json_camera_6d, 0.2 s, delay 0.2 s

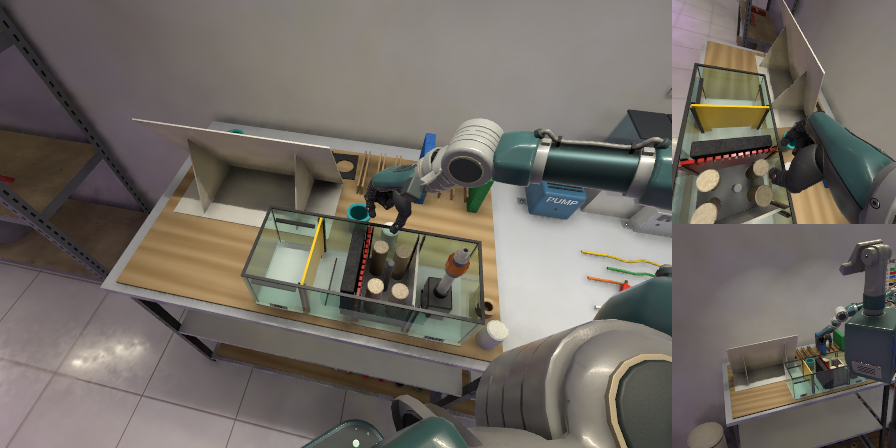R 90 -9 632, -8 71 70, -68 -55 48, 23, tips 15 20 124, 15 73 126, 6 43 74, -10 40 66, -21 39 60. Base. Head -28 54. Camera 706, 0 -58 -81
{"arm": {"position": [0.090, -0.009, 0.632], "rotation": [-0.729, 0.439, -0.525, -0.680, -0.551, 0.484], "gripper": 0.023, "thumb": [0.015, 0.020, 0.124], "index": [0.015, 0.073, 0.126], "middle": [0.006, 0.043, 0.074], "ring": [-0.010, 0.040, 0.066], "little": [-0.021, 0.039, 0.060]}, "base": [0.000, 0.000, 0.000], "head": [-0.490, 0.949]}

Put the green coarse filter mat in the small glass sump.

{"arm": {"position": [0.125, -0.029, 0.644], "rotation": [-0.894, 0.236, -0.380, -0.429, -0.695, 0.577], "gripper": 0.023, "thumb": [0.015, 0.020, 0.124], "index": [0.015, 0.073, 0.126], "middle": [0.006, 0.043, 0.074], "ring": [-0.010, 0.040, 0.066], "little": [-0.021, 0.039, 0.059]}, "base": [0.000, 0.000, 0.000], "head": [-0.491, 0.949]}
